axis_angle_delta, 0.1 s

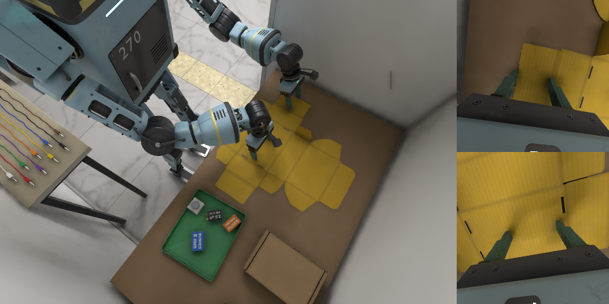R 520 -25 16, 18 -3 -98, -14 -99 0, 90. L 552 230 17, 33 -11 -94, -15 -99 6, 61. Base. Camera 608 -405 876, -21 33 -92, 89 46 -4

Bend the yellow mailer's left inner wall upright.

right position: -0.1 -0.1 -1.3; rotation: -0.36 0.82 0.45 0.5; gripper: 9.0
left position: 0.1 -0.7 1.1; rotation: 1.00 0.05 0.00 1.8; gripper: 6.0
base: 0.0 0.0 0.0
